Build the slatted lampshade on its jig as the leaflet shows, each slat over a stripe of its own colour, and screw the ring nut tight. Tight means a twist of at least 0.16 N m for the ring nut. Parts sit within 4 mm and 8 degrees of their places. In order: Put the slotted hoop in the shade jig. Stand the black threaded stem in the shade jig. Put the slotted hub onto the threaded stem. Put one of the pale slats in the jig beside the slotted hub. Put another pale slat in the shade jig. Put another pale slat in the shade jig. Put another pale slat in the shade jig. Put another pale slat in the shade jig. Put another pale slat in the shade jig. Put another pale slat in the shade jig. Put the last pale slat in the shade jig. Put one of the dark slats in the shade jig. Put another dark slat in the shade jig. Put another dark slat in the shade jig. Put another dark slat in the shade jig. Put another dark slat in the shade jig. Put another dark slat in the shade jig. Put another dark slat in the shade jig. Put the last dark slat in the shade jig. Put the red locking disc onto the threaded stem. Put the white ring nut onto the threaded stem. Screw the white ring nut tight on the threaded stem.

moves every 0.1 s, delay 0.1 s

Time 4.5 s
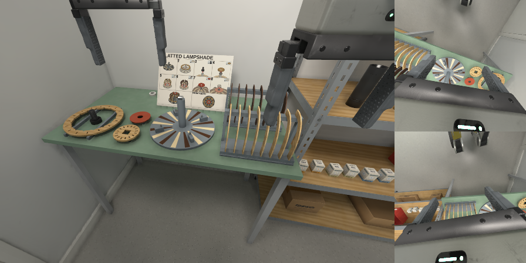C538 R539530295500600500400500503110e604488266 L468521331500600500400500503110e416486284 E502538

hold
R500497500 L500497500
R500492500e500492500 L500492500e500492500
R500487500e500485500 L500487500e499485500
R500487500e500485500 L500487500e499485500
R500493500 L500493500
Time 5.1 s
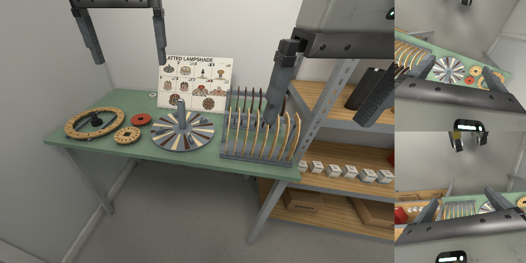C538 R539530295500600500400500503110e604488266 L468521331500600500400500503110e416485284 E502538

hold
R500500500 L500500500
hold
hold
B501500502
B504500510
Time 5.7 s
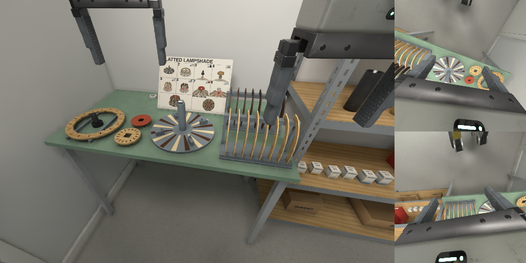C538 R539530295500600500400500503110e604487266 L468521331500600500400500503110e416485284 E502538

B509500523
L499501501 B514500536
B519501547
R499500501 B523501557
L499500500 B526502566
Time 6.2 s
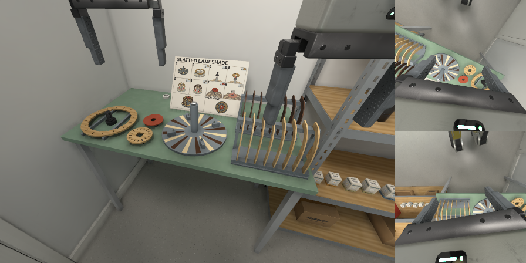C538 R539530295500600500400500503110e603487270 L468521331500600500400500503110e415485284 E502538

B529502572
L498500500 B530502576
B531502577
B530502577
R499500500 B529502574
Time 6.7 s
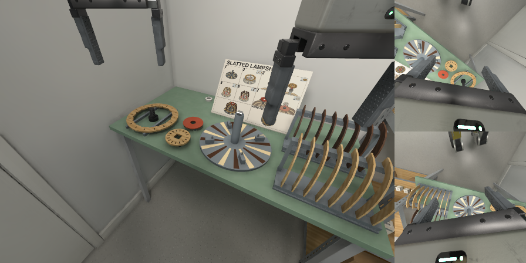C538 R539530295500600500400500503110e602487271 L468521331500600500400500503110e414486283 E502538

B527502570
B525502562
B522501553
R501500499 L501500500 B517501543
B512500532
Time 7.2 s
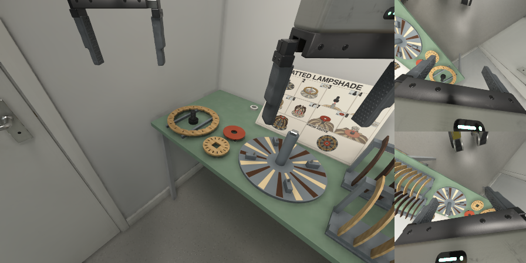C538 R539530295500600500400500503110e603487268 L468521331500600500400500503110e415486284 E502538

L501499499 B507500519
L501499499 B504500505
R501500499 B508500491
L501500500 B519500476
L502501502 B532499462
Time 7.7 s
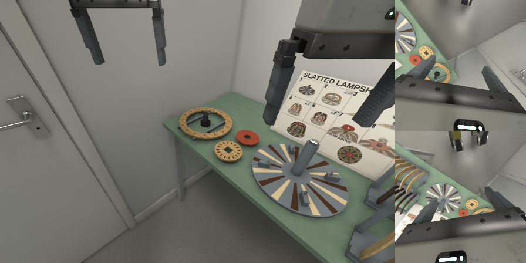C538 R539530295500600500400500503110e605488267 L468521331500600500400500503110e417486288 E502538

B544498449
R502501502 B552497439
B558496431
L501500501 B561496427
B562496426
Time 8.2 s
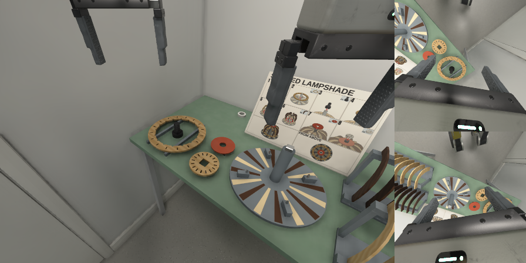C538 R539530295500600500400500504110e606488266 L468521331500600500400500503110e419485290 E502538

L501500500 B560496428
B555496433
B547497442
B538498453
B528499467
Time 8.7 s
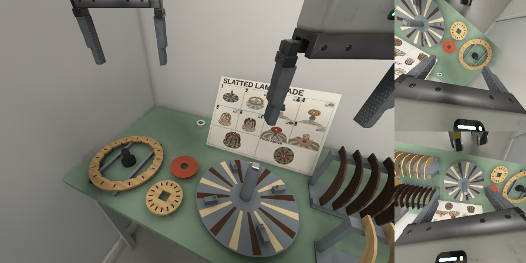C538 R539530295500600500400500503110e605488266 L469521331500600500400500503110e418485287 E502538

B516500481
L498500498
R498499498
hold
hold
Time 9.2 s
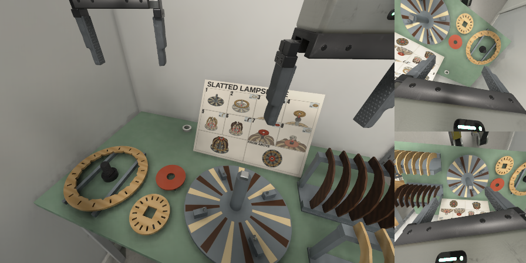C538 R539530295500600500400500503110e604488266 L468521331500600500400500503110e417486285 E502538

hold
hold
hold
R505499500500501500500 L495500498500498500460
R512499501500503500500 L487501496500496500460
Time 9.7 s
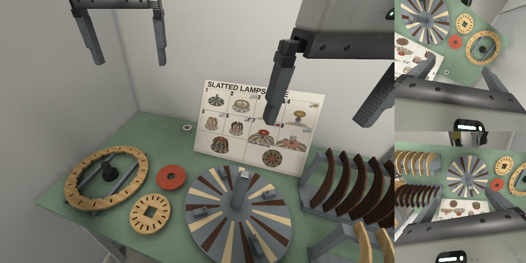C538 R539530295500600500400500504110e604488266 L468521331500600500400500503110e416486284 E502538

R526500502500507500500 L470505491500490500460
R541503503500512500500 L455512486500482500484
R551512504500516500500e531525475 L447524483500474500500e454515473
R556522504500519500500e531530472 L446536483500469500500e454520471
R557533504500521499500e530537472 L448545484500465500500e457526472
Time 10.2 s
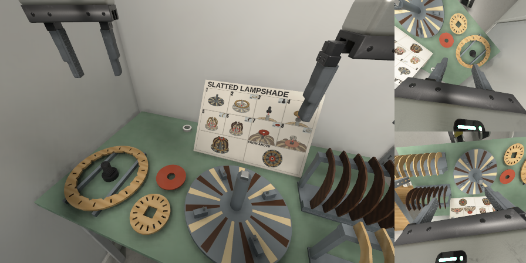C538 R558533297499600500403499523110e618499255 L448529324500600501404500472058e396492273 E502538

R557540504500522499500e527541472 L451549486499463500500e461530473
R557543504500523499500 L452550487499461500500e466533473
R557542504500524499500 L453550488500461500500e470535472
R555535505500522499500 L454550489500465501500e473542474
R551526505500519499500 L457550490500470501500e478544476
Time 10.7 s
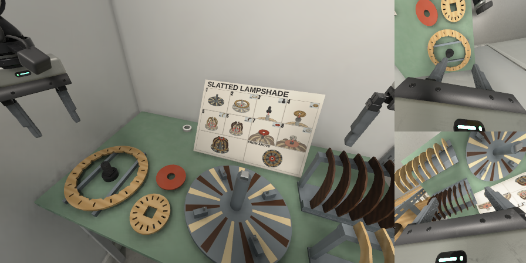C538 R588554299499600500421500561110e629520241 L422555317501600500444501417058e378511258 E502538

R539516504500514499500 L468551493500480500500e486537482
R524508503500509499500 L482551496500489500500e492525488
R511503502 L493550499e497519498
R504501501 L498550500e499514502
R501500500501500500500 L500551500e500511504
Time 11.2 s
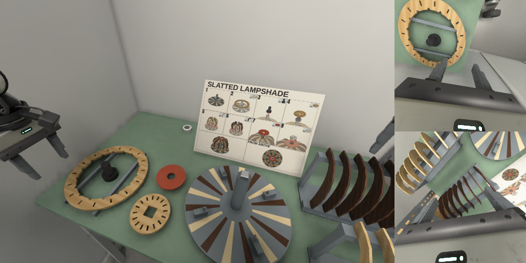C538 R603560300500600500433500574110e630525237 L410583314500600500468500405058e373525253 E502538

L500550500e501510506
L500549500
L500547500
L500539500
L500529499
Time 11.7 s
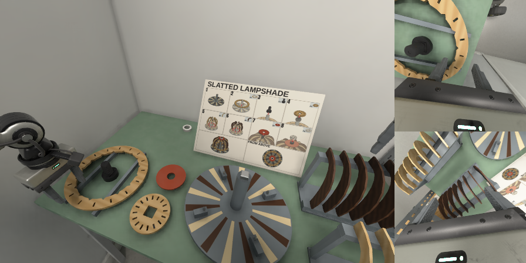C538 R603560300500600500433500574110e630525236 L410609314500600500467500405058e375529258 E502538

L500518500
L501509500
L500503500
hold
hold
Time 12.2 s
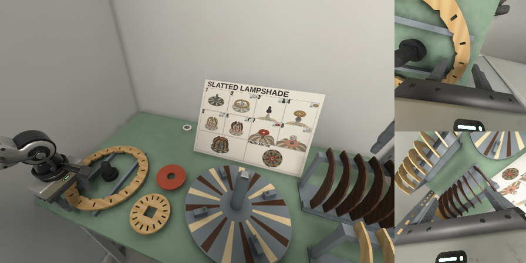C538 R603560300500600500433500574110e630525236 L410616314500600500467500405058e375530259 E502538

hold
L500504500
L499509500
L498510499
L499509500
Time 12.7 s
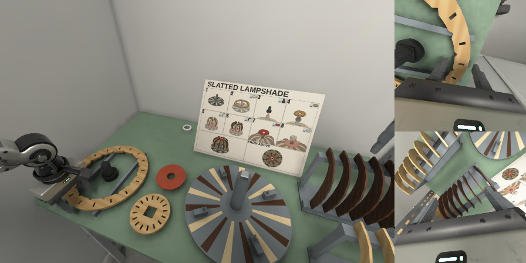C538 R603560300500600500433500574110e630525236 L410619314500600500467500405058e375531260 E502538

L500507500
L500506500499499500500
L500504500
L500503500500500500460
L500501500500500500460
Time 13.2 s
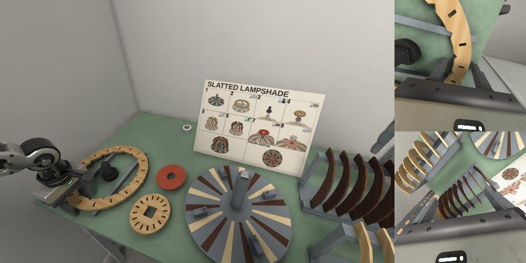C538 R603560300500600500433500574110e630525236 L410621314500600500468500405041e376531261 E502538

L500500500500500500460
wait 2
L500497500
L500493500
L503482500
L508472498501501500500
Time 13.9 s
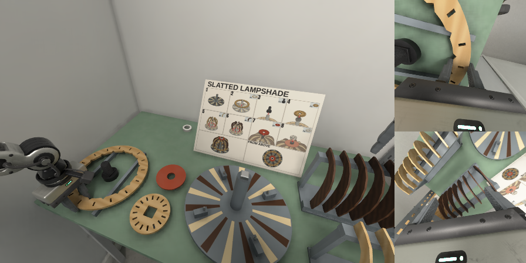C538 R603560300500600500433500574110e630525236 L410620314500600499468499405034e375531260 E502538

L520464494501503500500
L533459491500504500500
L543457489500505500500
L549458488500506500500
L551458487500506499500
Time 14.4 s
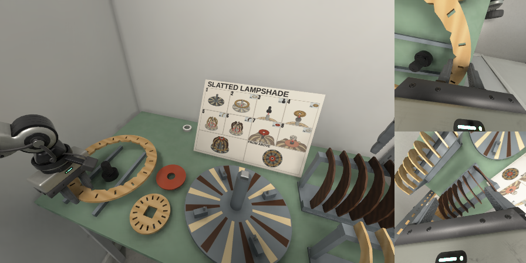C538 R603560300500600500433500574110e630525236 L425599310499600500462499407034e376526262 E502538

L551458487500506499500
L552459488500507499500
L552461488500507500500e527473534
L552468488500506500500e530471533
R500500500 L552477489500506499500
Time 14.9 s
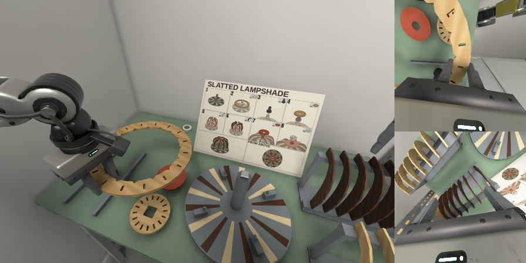C538 R603560300500600500433500574110e630525236 L453578303499600499451499413034e389514279 E502538

L552488489500506499500
L552496489501505499500
L552503489501505499500e546489530
L552508489500506498500e549493527
L552516490500506499500e552500526
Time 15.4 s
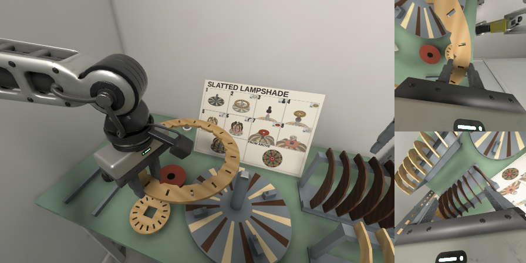C538 R603560300500600500433500574110e630525236 L480574297499600500443499418034e413507296 E502538

L551525490500506499500e554508524
L549533490501505499500e555514520
L546537491501505499500e552519516
L535540493e542521511
L522541496501502498500
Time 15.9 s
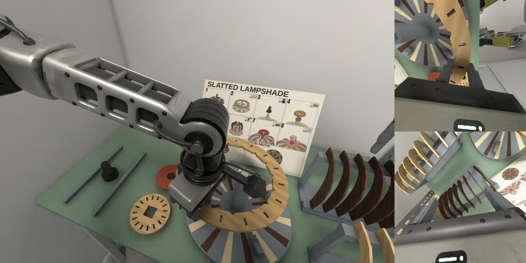C538 R603560300500600500433500574110e630525236 L506590292499600499435499424034e441514306 E502538

L510540499
L503536501
L500528501500500500500
L500520501
L500512501
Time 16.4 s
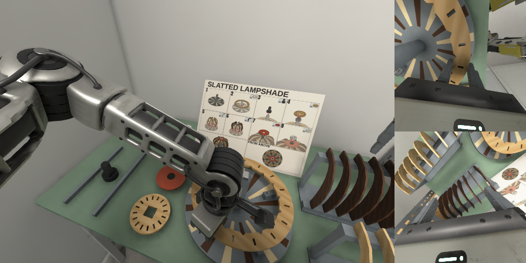C538 R603560300500600500433500574110e630525236 L510608291499600499434499425034e447524308 E502538

L499506500
hold
L500500500
L500500501501500499500
hold
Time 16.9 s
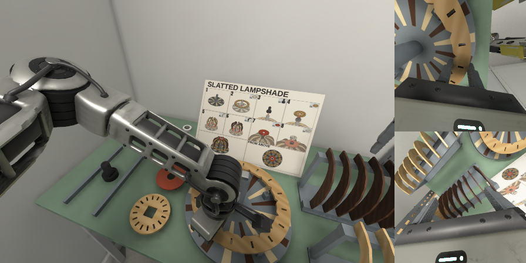C538 R603560300500600500433500574110e630525236 L510611291500600500434500425034e447525308 E502538

L500499500
hold
L501501500
L500504500
L500506500
L500506500
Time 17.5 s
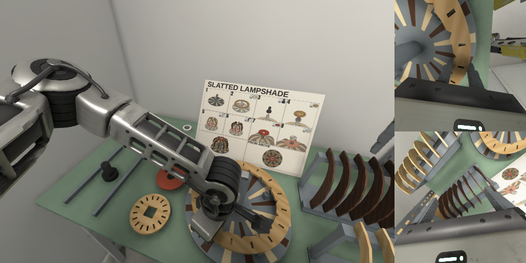C538 R603560300500600500433500574110e630525236 L510612291500600500434500425034e447526308 E502538

L500505500
L500505500
L500505500
L500506500
L501505500
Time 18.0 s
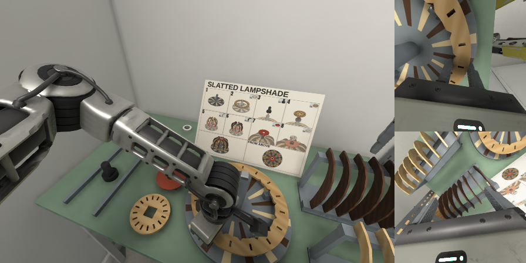C538 R603560300500600500433500574110e630525236 L510615291500600500434500425034e448528308 E502538

L501505500
L500504500
hold
hold
L500501500500500500524
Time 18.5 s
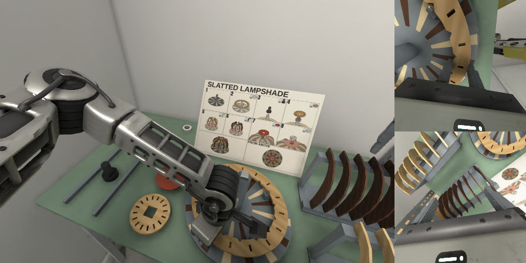C538 R603560300500600500433500574110e630525236 L510617291500600500434500425034e448529308 E502538

hold
hold
hold
L500498500
L500494500
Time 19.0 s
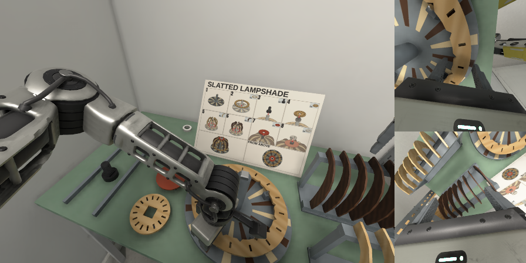C538 R603560300500600500433500574110e630525236 L510617291500600500434500425058e448529308 E502538

L496483502
L491469505
L480465512500499500500
L464472520500498500500
L451483527500497500500e447482489
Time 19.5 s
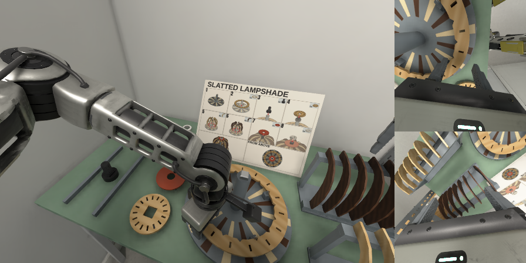C538 R603560300500600500433499574110e630525236 L501603296500600501435501424058e435520307 E502538

L446492530500496500500e446491486
L446498530499496501500e446496483
L445501531499496501500
L445501532500496501500
L445499532500496500500
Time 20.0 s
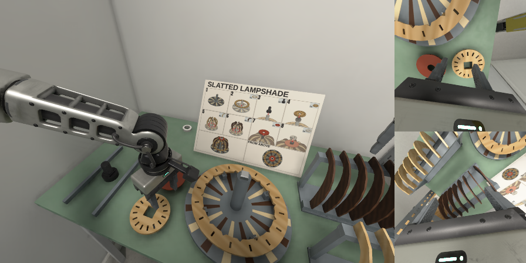C538 R603560300500600500433500574110e630525236 L472601312500600500441500419058e408518296 E502538

L445500531500496500500
L445500532500497501500
L445500532500497501500e478502481
L446500532500496501500
L446500532501496500500
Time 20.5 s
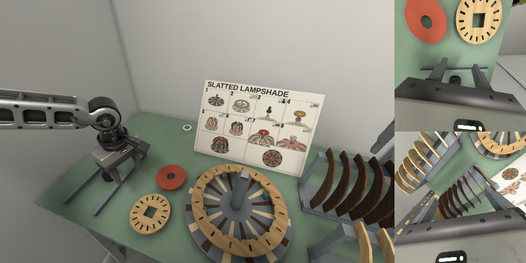C538 R603560300500600500433500574110e630525236 L443601329500600500446500416058e392520285 E502538

L446501532501496500500
L452501529500497500500
L462501523500498501500
L476502515
L489504507
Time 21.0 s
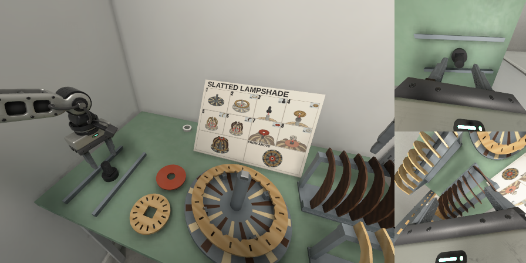C538 R603560300500600500433500574110e630525236 L420602342500600500451500413058e389524282 E502538

L497505502
L500505500500499500500
hold
hold
hold
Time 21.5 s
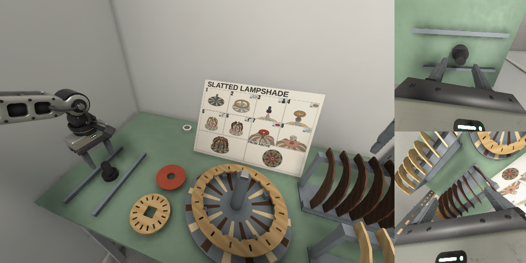C538 R603560300500600500433500574110e630525236 L419604343500600500451500413058e389524282 E502538

hold
L500509500
L500518500
L500521499e504504505
L500517499501501500500e503503504
L500513500
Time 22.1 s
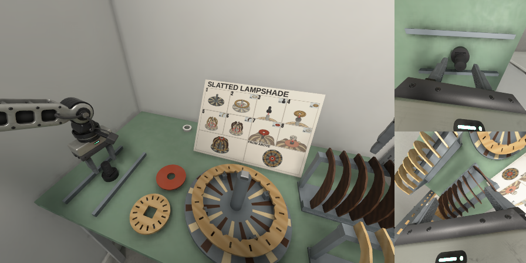C538 R603560300500600500433500574110e630525236 L419611342500600500451500413058e390526284 E502538

L500512500
L500509500
L500505500500500500460
L500502500500500500460
L500501500500500500460
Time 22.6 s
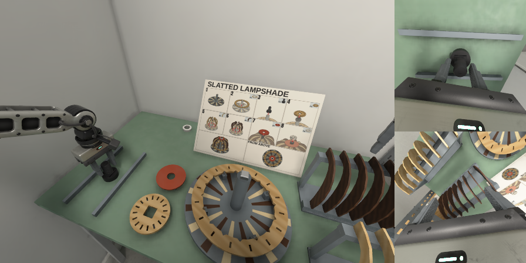C538 R603560300500600500433500574110e630525236 L419615342500600500451500413027e390528284 E502538

L500500500500500500490
L500500500500500500490
L500497500500500500490
L500492500
L501480500500499500500
L503468499500498500500
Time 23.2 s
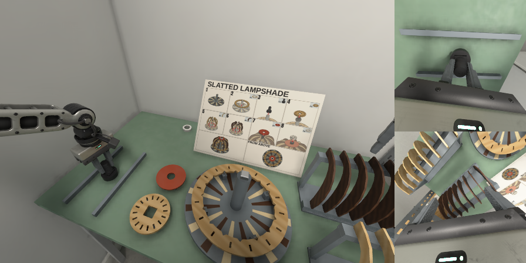C538 R603560300500600500433500574110e630525236 L419611342500600500451500413027e390527283 E502538

L511459496500494500500
L521456493500488500500
L534455489500481500500
L544455486499476500500e510474504
L549455485499473500500
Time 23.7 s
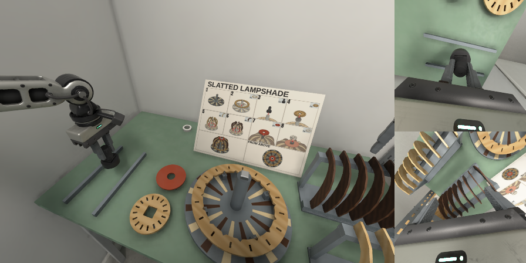C538 R603560300500600500433500574110e630525236 L433588338500600501475501403027e391516282 E502538

L551456485499472500500
L552461486500473500500
L552468487500474500500
L553480487500475500500
L553491487500476499500e534482516
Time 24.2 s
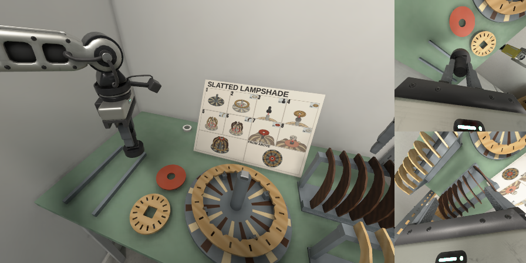C538 R603560300500600500433500574110e630525236 L461570331499600500524501403027e403504289 E502538

L553497487500477499500
L553499488500477499500
L554500488500478499500
L554500488500479500500
L554500487500481500500e547491509
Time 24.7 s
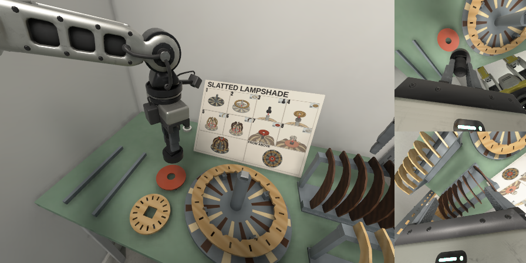C538 R603560300500600500433500574110e630525236 L490569324500600500561500420027e425498297 E502538

L554500486500482499500e548492506
L554499486500483499500
L554499486500484500500
L552500486500485500500
L548500487501487499500
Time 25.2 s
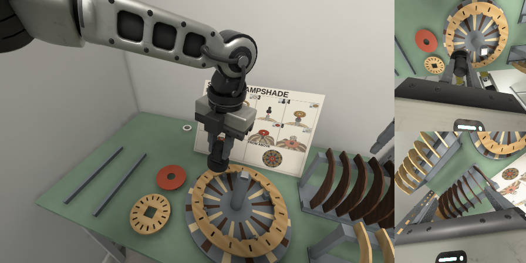C538 R603560300500600500433500574110e630525236 L518569317499600500582500443027e451496299 E502538

L536501490501491499500
L524502493500495500500
L511503497500497500500
L503504499
L500504500
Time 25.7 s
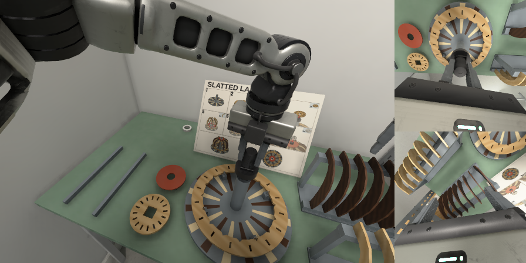C538 R603560300500600500433500574110e630525236 L530571314500600500587500451027e462498298 E502538

L500503500
hold
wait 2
L500501500
L500503500500501499500
L499504500
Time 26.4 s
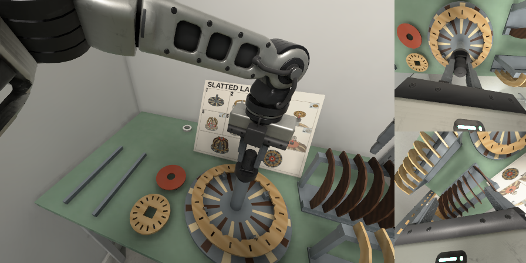C538 R603560300500600500433500574110e630525236 L530572314500600500587500451027e462498298 E502538

L499505500
L500505500
L500506500
L500506500
L500506500
